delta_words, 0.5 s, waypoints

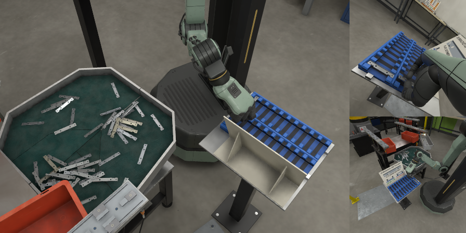R 203 908 647, 6 100 2, 72 -3 -69, 0, tips 22 43 129, 24 69 131, 8 54 75, -14 52 67. Base. Camera 1010, -1 81 58, 100 1 0

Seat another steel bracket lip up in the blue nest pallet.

R left 1 down 11 cw 1 tipright 1t501506497i501494497m500499501r500500500 B500500500
